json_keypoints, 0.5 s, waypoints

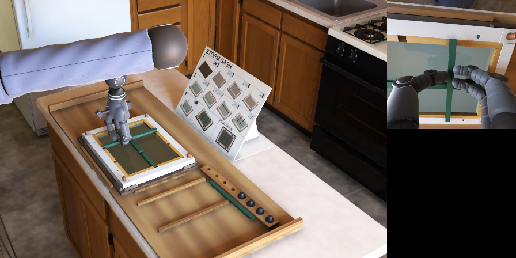R 636 -46 56, 0 3 -100, 4 100 3, 6, tips 0 -16 159, 15 13 161, -15 13 161. Base. Camera -60 -1521 1150, 48 69 -54, 82 -57 1
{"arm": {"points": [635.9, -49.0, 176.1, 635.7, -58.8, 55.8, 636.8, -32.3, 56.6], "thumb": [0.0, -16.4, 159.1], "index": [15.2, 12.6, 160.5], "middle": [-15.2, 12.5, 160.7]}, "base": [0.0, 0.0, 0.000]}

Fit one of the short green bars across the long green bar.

{"arm": {"points": [635.8, -49.0, 167.2, 635.9, -55.5, 46.9, 636.7, -35.5, 47.5], "thumb": [0.0, -8.3, 154.0], "index": [15.2, 5.8, 157.3], "middle": [-15.2, 5.8, 157.4]}}
